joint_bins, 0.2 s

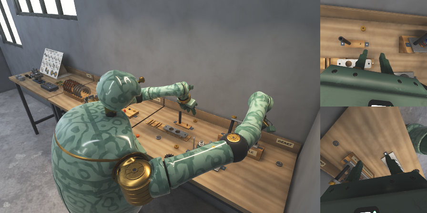R joints 107 17 -89 45 134 -120 -21, 647 -198 1052, 1 0 -100, -100 0 -1, 66. L joints 84 34 -64 98 93 -121 -74, 610 195 1026, 48 10 -87, 22 -98 0, 36. Torso joints 297. Base. Camera -52 -618 1648, 42 76 -49, 87 -49 -2

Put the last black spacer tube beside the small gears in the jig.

129 128 128 128 128 127 128 154 123 145 136 125 124 134 116 82 127 128 128 128
